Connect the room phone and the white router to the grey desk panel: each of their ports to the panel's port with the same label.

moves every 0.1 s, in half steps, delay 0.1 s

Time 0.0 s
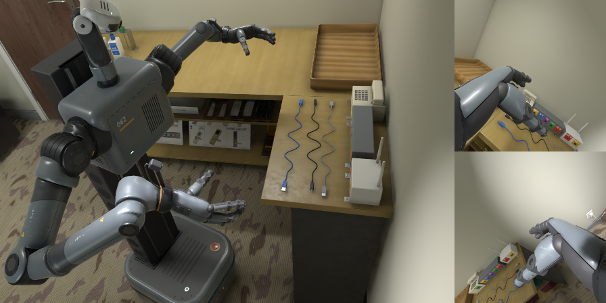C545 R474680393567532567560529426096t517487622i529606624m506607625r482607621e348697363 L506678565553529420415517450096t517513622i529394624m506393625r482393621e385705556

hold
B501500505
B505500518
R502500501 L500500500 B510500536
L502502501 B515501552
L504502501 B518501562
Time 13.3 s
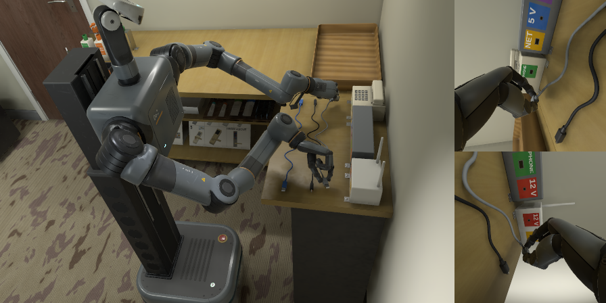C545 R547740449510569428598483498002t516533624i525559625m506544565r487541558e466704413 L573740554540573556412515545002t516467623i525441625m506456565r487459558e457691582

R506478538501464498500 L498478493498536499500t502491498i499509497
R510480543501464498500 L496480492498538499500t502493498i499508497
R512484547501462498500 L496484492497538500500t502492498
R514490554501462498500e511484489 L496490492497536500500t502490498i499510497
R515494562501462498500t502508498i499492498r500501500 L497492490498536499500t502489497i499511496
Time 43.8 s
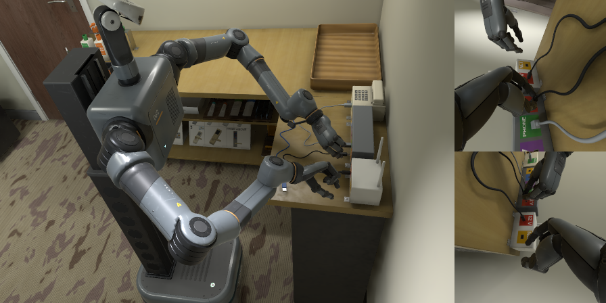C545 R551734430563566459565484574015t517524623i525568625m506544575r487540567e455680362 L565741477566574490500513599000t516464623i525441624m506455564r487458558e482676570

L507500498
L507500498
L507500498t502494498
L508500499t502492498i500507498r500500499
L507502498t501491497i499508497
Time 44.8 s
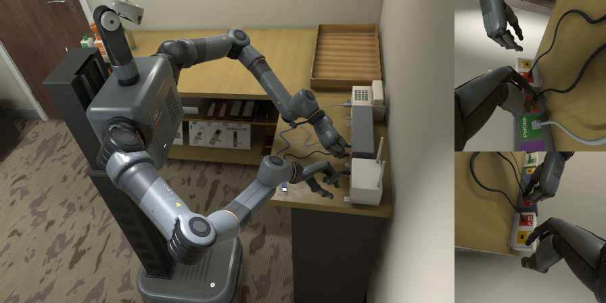C545 R550734431563566459565484574015t517524623i525568625m506544575r487540567e455680362 L566741476566574490500513599000t517463623i524442624m506455564r487458557e484676569

L498500503
L493500502
L492500501t502489497i499510497
L493500502t502494498i499505498
Lt503495499i500504499
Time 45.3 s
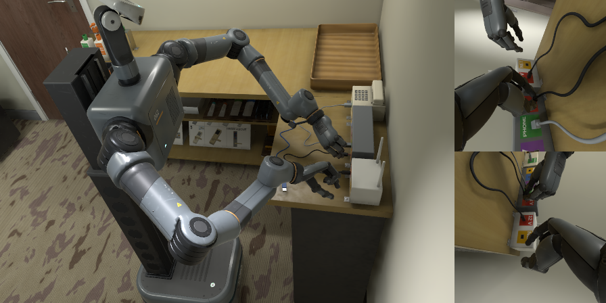C545 R551734430563566459565484574015t517524623i525568625m506544575r487540567e455680362 L565741476566574490500513599000t515463623i525442624m506455564r486457556e483676570

Lm500500501r500501501
hold
Lt502495499
hold
L500498500
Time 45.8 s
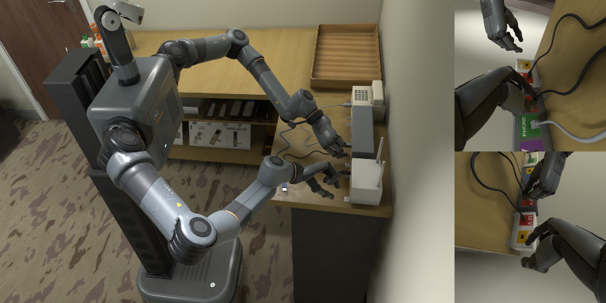C545 R551734430563566459565484574015t517524623i525568625m506544575r487540567e455680362 L565741477566574490500513599000t517463623i525441625m506455564r486458557e482676570

hold
L503498500
L506498499500500497500
L507500498
L506502499500500500500
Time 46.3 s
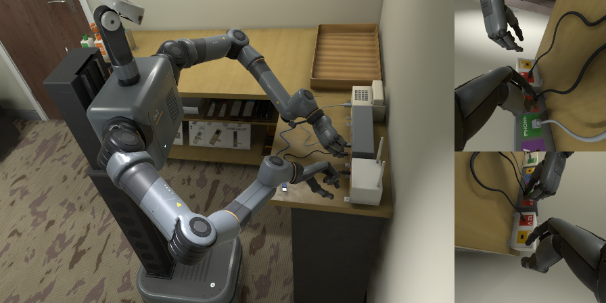C545 R551734430563566459565484574015t517524623i525568625m506544575r487540567e455680362 L566741476567574490500513599000t517463623i525441625m506455564r487458557e482676570

L507500498t501494498i500506498
L508500496t501493497i499508497
L508500496t501491497i499509497m500500499
Lt501490497i499510497
Lt501488496i499511496r500499499
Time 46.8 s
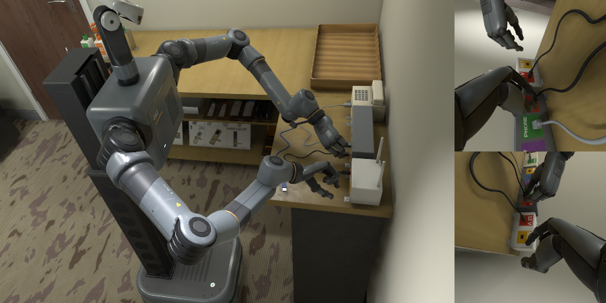C545 R550734431563566459565484574015t517524623i525568625m506544575r487540567e455680362 L567741476567574490500513599000t517464623i525442624m506455564r487458557e483676569

Lt501487496i499512495
Lt502487496
L504502501
L499502502i499511496
L496502502
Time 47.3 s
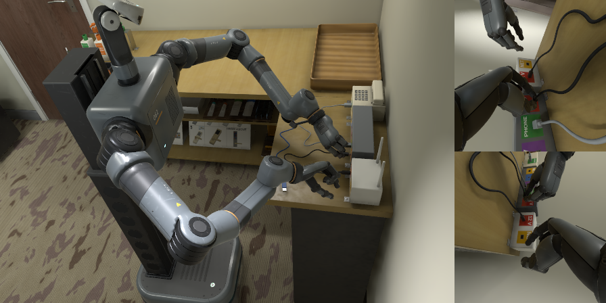C545 R550734431563566459565484574015t517524623i525568625m506544575r487540567e455680362 L567741476567574490500513599000t516463623i524442624m506455564r486457556e483676569

L492500501
L490498503t503492497i500508497
Lt503496499i500504499
Lm500500501r500501501
Lt502495499
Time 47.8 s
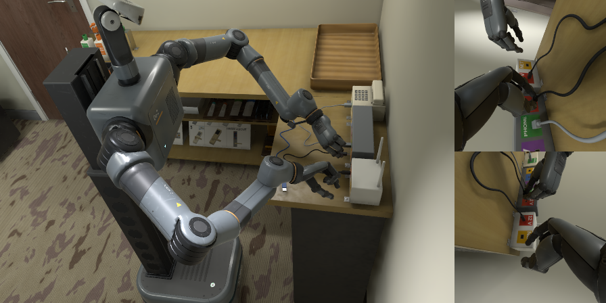C545 R551734430563566459565484574015t517524623i525568625m506544575r487540567e455680362 L565741476567574490500513599000t516464623i525441625m506455564r486457556e482677570

hold
hold
L500500500500502497500
L503502500500504497500
L504502498500504497500
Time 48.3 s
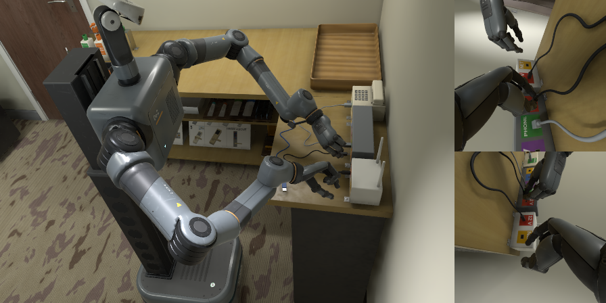C545 R551734430563566459565484574015t517524623i525568625m506544575r487540567e455680362 L565741477567573490501513599000t516464623i525441625m506455564r487458557e482677570

L505500496
L504500498
L507498498
L510500497i499506498
L510502497t501493498i499508497
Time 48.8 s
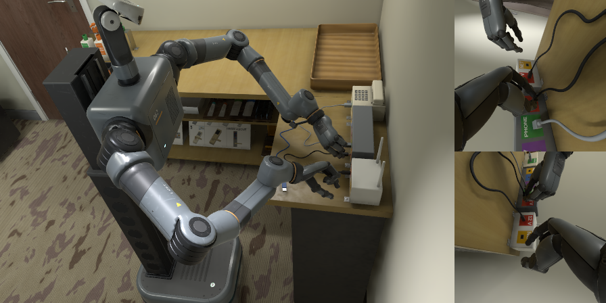C545 R550734431563566459565484574015t517524623i525568625m506544575r487540567e455680362 L566741476568572488502514599000t517464623i525441625m506455564r487458557e482677569

Lt501491497i499509496
Lt501492498i499507498m500500499
Lt501491497i499508497r500499499
Lt501489497i499509497
Lt502487496i499512496
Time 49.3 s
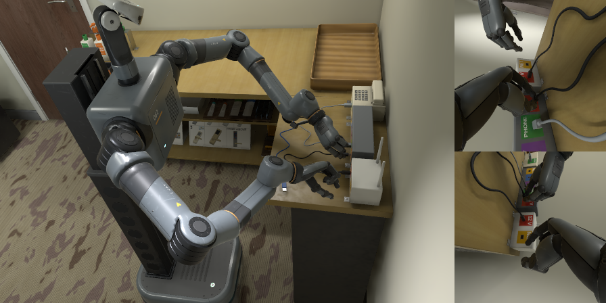C545 R550734431563566459565484574015t517524623i525568625m506544575r487540567e455680362 L567741476568573489502514599000t517464623i525442624m506455564r486457557e483677569

L500500500i499512495
L496500502
L492500501
L490498500t503491497i500508497
L493498502t503495499i500504499
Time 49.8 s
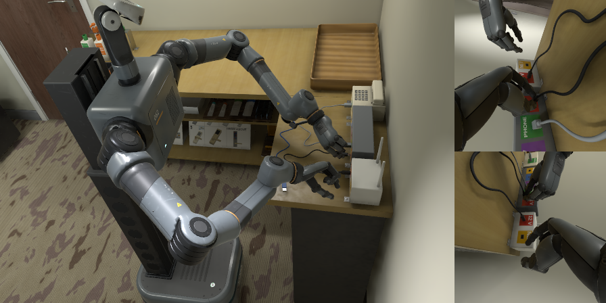C545 R551734430563566459565484574015t517524623i525568625m506544575r487540567e455680362 L566741476568572489502514599000t515463623i524442624m506455564r486457556e482678570

Lr500501501
Lm500500501
hold
hold
hold
L501500498500498500500
